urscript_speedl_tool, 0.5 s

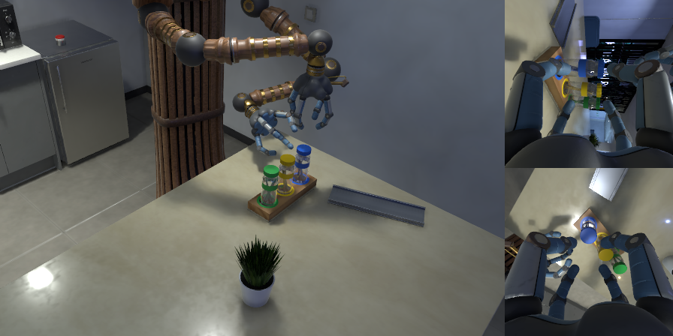R 243 822 1450, 0 100 0, -62 0 -78, 68, tips 0 -44 179, 44 0 179, 1 44 178, -43 0 179. L 175 970 1545, 58 13 -80, 62 -70 34, 97, tips 0 58 179, 59 1 179, 0 -58 178, -59 0 178. Base. Camera 1123, 3 58 81, 100 -6 0

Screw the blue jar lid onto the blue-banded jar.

halt
